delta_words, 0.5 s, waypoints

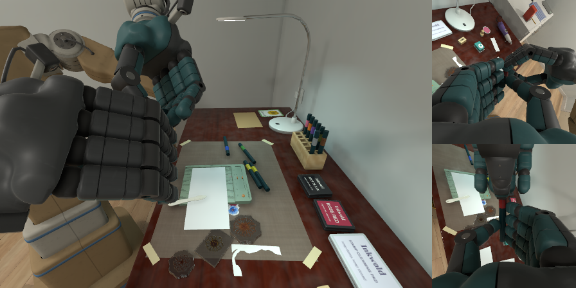R -90 168 218, 65 59 48, 75 -58 -32, 10, tips 0 -22 179, 43 14 183, 14 14 183, -14 14 183, -43 14 183. L -95 125 300, 19 66 -73, -64 -48 -60, 2, tips 0 17 179, 43 -11 183, 14 -11 183, -14 -11 183, -43 -11 183. Camera 485, -1 52 85, 100 2 0

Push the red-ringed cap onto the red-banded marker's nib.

R right 1 up 2 away 3 tipaway 0 close 10t500517494i500491497m500491497r500491497l500489495 L left 1 up 4 away 5 tipaway 0 close 2t500484494i500508497m500510496r500513494l500508497
